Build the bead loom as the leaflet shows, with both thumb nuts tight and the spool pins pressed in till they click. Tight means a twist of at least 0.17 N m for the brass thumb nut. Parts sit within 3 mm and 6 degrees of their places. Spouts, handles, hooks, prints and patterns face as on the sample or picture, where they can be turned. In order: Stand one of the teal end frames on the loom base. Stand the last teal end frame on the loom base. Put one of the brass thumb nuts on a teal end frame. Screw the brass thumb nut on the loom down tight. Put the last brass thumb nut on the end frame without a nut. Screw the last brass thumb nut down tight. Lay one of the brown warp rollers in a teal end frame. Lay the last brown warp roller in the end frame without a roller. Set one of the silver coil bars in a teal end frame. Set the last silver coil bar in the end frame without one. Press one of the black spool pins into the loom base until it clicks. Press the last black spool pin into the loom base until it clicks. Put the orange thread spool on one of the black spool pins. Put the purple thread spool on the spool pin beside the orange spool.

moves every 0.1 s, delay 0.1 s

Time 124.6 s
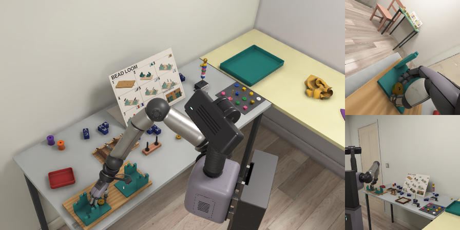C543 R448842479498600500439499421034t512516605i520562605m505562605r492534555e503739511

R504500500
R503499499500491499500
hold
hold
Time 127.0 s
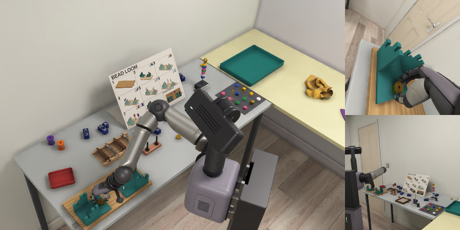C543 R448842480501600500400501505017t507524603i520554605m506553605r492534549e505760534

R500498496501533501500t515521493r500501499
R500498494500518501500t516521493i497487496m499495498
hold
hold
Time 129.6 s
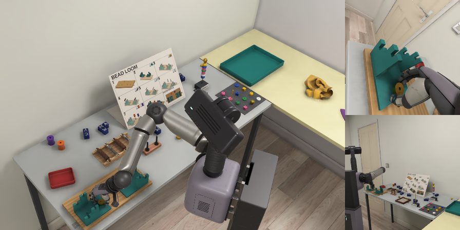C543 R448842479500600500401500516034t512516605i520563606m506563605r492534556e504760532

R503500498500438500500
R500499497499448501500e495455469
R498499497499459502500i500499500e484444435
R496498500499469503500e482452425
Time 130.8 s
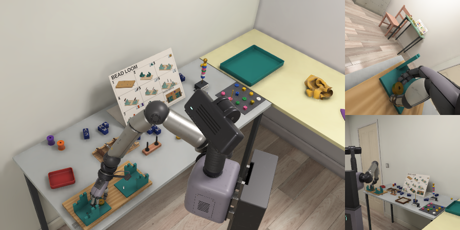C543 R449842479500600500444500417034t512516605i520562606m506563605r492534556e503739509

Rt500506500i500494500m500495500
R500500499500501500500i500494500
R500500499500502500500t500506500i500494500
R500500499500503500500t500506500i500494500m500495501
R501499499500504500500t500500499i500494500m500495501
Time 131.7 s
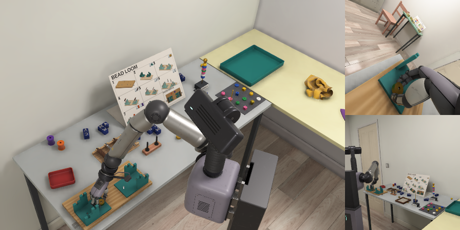C543 R448842479500600500440500420023t512519604i520555606m506554606r492534556e503739510

R503500498500532499500t504531489i498486496m499489495e519543579
R502499499500540499500i498487495e518555573
R500498501501546500500t510529489m500489495r500500498
R499498501501551501500m500487494r500500498
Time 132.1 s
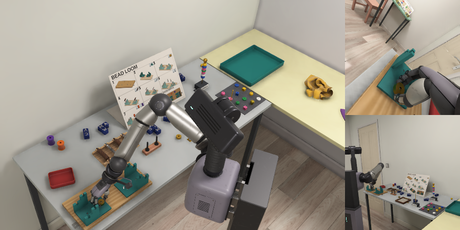C543 R449842479501600500416500445017t505523604i521552605m505555605r492534553e507748530

R499498501500552501500t515526490m500485494r500500498
R499498501500552501500t517526490r500500498
R499498501500551501500t519526490i496488496r500500498
R500498499500550501500t520526490i495486495r500500498
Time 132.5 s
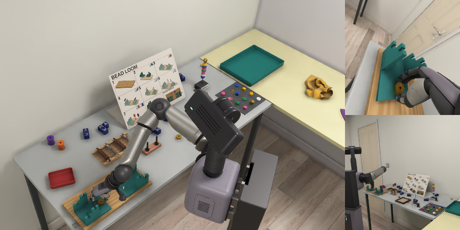C543 R448842479501600500400501498015t502525603i522552605m506554605r492534550e506758535

R501498495500546501500t511524491i497487495m499492496r500501498e481512474
R501498492500532501500t510524491i497483495m499493497
R499498490500517500500i498484495
R500498491t509513495r500501499
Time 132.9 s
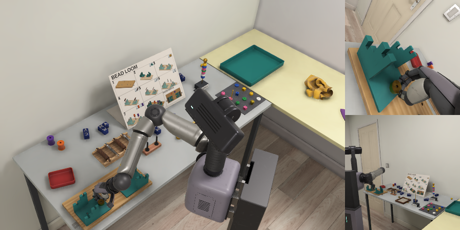C543 R449842481500600500412500548000t505538600i520551605m505544601r492535548e501762528

Rt510514494i497484494m500494498
hold
R500499491500499500500m500493497
Rt510510496i498487495m499495498
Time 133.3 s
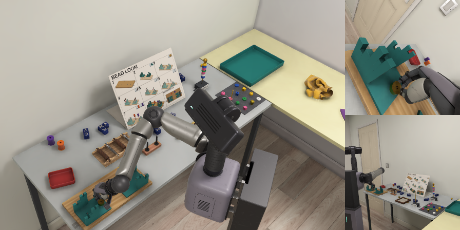C543 R449842481500600500416500554000t504539600i519551606m505545603r492536547e500762527

Rt509496502i500497498m500505501r500499504
Rt506482504i501508499m500514502r500500506
Rt506478505i501511500m500517503r500498508
Rt509476505i500511500m500514502
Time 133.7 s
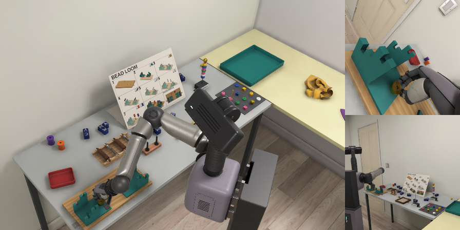C543 R449842481500600501416499554002t502537600i520553605m505550603r492535550e500762526

Rt512474505i500506500m500506501
Rt515472504
Rt517470504
R503500489t520468503
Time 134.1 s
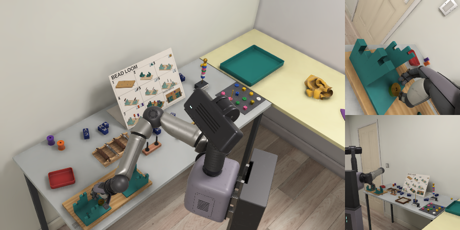C543 R448842482499600501416499554019t502531600i520563605m505562605r492534556e500762527

Rt522466502
Rt524465501
Rt522465500
Rt522466499
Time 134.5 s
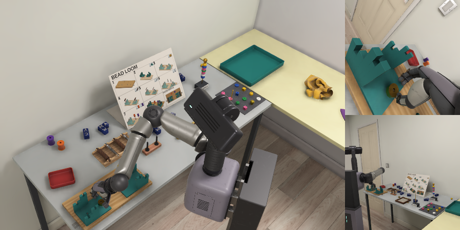C543 R447841483499600501416499554025t505525602i520563605m505562606r492534556e501762527

Rt500505501
Rt491518502
Rt490520502
Rt494512500
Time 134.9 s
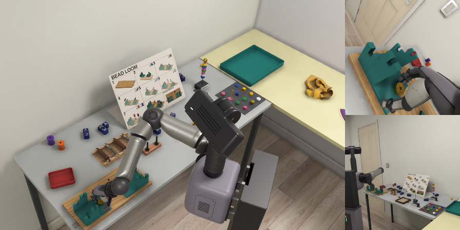C543 R448842479500600500415500553046t521503604i520563605m505562606r492534556e500762526

Rt496506500
Ri500496500m500494500
Rt498504500
Rt499504500i500496500m500494500
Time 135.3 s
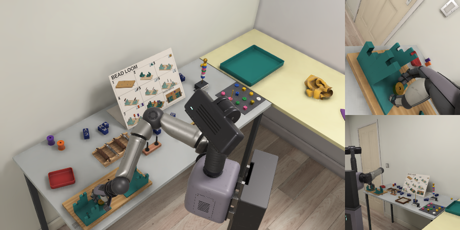C543 R448842479500600500415500553034t514515605i520562605m505561606r492534556e500762526

Rt499505500i500496500m500494500
Rt500505500i500496500m500494500
Rt500505500i500496500m500499499
Rt500500499i500496500m500500499
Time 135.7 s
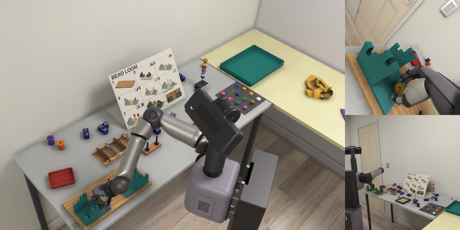C543 R448842479500600500415500553024t513520605i520557605m505556606r492534556e500762526

Ri500496500
Rt501509498i500497499m500493498r500500499
Rt502520495i499493498m499488496r500500498
Rt502524493i498491497m499487495r500500497
hold
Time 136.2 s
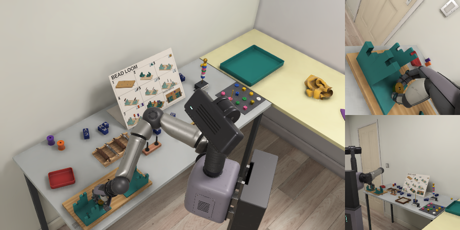C543 R448842479500600500415500553021t513521604i520554605m506555606r492534555e500762526

R501499500500501500500t502524491i498490496m500486494r500500498
Rt503527490i498488496m500484493r500500498
R501499500500502500500t504529488i498487495m499483492r500500498
Rr500500498
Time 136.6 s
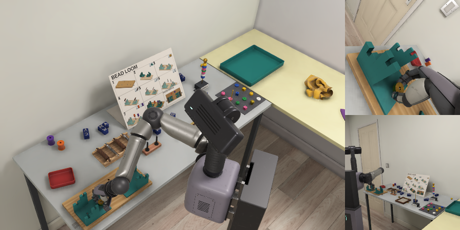C543 R448842479500600500415500553019t512523604i520554605m506555606r492534552e500762526

R501499500500503500500r500500498
R501499500500506500500r500500498
R501499500500511500500
R501499500500518500500t503529488i498486495r500501498
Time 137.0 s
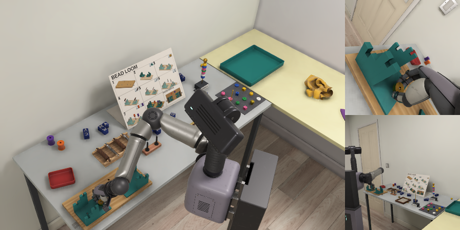C543 R449842479500600500418500557018t512523604i520554605m503554605r492534549e500762525

R501499500500523500500
R501499500500527500500
R501499500500527500500e492511485
R502499501500521500500t508528488r500501499
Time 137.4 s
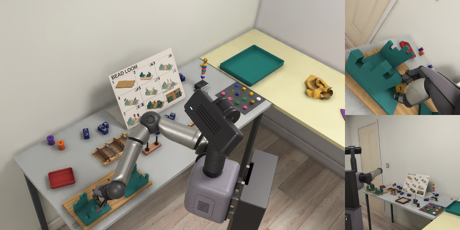C543 R448842479500600500434500575017t508524604i521553605m503555605r492535548e498764521

R502499501
Rt512528488
hold
hold
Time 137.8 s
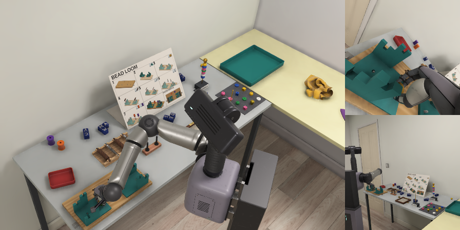C543 R448842479500600500445500584017t507524604i521553605m503554605r492536547e496766519

R501499499500502500500
R501499499500511500500t512529488i497485494m501485493r499501500
R501499499500519500500
R501499499500519500500
hold
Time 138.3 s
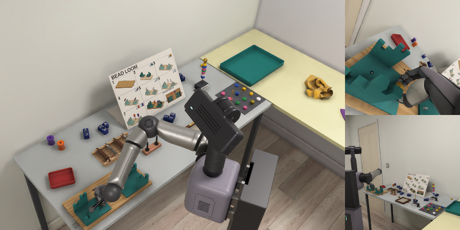C543 R449842479500600500453500588017t507524604i521553605m504554605r491536547e496767517

Rt514529487
hold
Rt516529487
hold
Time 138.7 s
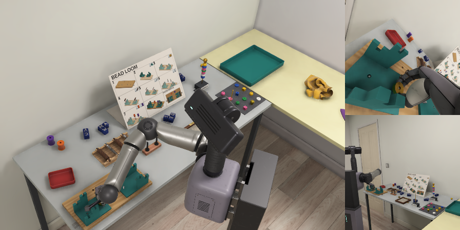C543 R449842479500600500462500592017t506524603i521553605m505554605r491536547e495767515

R500499499500504500500
R500499499500509500500t517529487i497485494
R500499499500511500500
R500499498500509500500
Rt519530487i496484494
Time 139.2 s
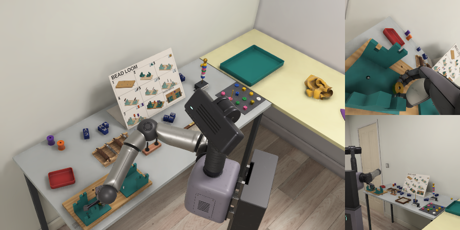C543 R449842479500600500468500595017t506524603i521553605m505554605r491536547e495768514

hold
hold
R498499498t519529486i496482492m500487494
Rt513523492i497486495m500490496
Rt506508499i499495499m500497499
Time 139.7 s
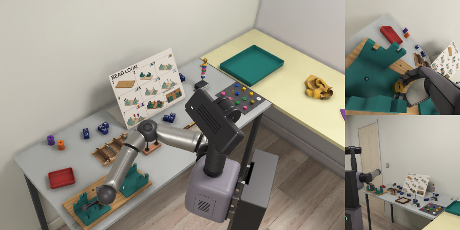C543 R449842479500600500471500596017t508525604i520555605m504552605r491536547e495768513

Rt500499500i501500500m500501500
Rt500498500i501501500m500502500
Rt501497500i500503500m500503500
Rt502496500i500504500m500504500
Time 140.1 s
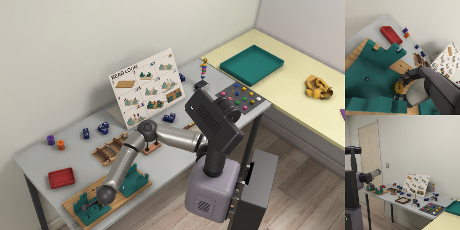C543 R449842479500600500472500596021t506522604i521557606m503555605r491536547e495768513

Rt504492500i499507499m501507499r500499504
Rt504494500i500504499m501507499r501497505
Rt504497501i500502500m502505500r501498505
Rm501501501r500499504
